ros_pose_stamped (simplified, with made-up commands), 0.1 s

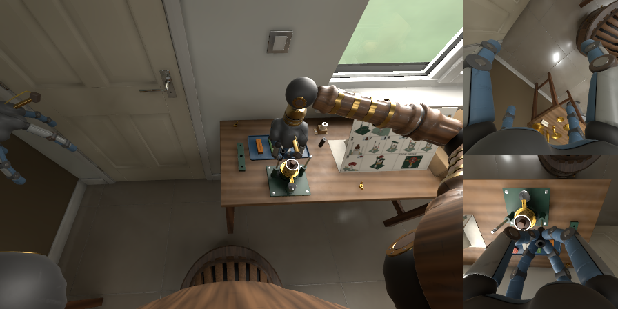R 516 -219 206, -2 -3 -100, 71 70 -4, 14, tips 0 -17 178, 17 0 179, 0 16 178, -17 0 179. L 500 609 315, 0 0 -100, 0 -100 0, 195, tips 0 110 179, 110 0 179, 0 -110 179, -110 0 179. Base. Camera 105 -2 854, 54 -3 -84, -5 -100 0
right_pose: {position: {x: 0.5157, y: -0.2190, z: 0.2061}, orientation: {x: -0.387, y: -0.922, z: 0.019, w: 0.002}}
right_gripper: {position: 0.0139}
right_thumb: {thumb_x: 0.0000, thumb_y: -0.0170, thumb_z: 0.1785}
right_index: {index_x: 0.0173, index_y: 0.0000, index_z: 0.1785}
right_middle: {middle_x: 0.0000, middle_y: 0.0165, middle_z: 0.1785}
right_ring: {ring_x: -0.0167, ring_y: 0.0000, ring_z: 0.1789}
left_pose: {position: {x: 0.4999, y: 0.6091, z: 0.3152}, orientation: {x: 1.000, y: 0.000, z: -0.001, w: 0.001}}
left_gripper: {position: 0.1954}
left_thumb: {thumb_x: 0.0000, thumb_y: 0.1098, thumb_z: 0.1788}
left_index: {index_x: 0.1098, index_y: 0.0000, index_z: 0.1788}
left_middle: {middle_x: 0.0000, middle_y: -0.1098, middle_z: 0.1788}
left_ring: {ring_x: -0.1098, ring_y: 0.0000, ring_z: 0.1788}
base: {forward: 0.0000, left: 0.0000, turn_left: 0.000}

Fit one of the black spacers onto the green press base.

right_pose: {position: {x: 0.5162, y: -0.2190, z: 0.2007}, orientation: {x: -0.387, y: -0.922, z: 0.019, w: 0.002}}
right_gripper: {position: 0.0000}
right_thumb: {thumb_x: 0.0000, thumb_y: -0.0085, thumb_z: 0.1741}
right_index: {index_x: 0.0032, index_y: -0.0017, index_z: 0.1705}
right_middle: {middle_x: 0.0000, middle_y: 0.0019, middle_z: 0.1707}
right_ring: {ring_x: -0.0026, ring_y: 0.0009, ring_z: 0.1709}
left_pose: {position: {x: 0.4998, y: 0.6091, z: 0.3152}, orientation: {x: 1.000, y: 0.000, z: -0.001, w: 0.000}}
base: {forward: 0.0000, left: -0.0002, turn_left: 0.000}
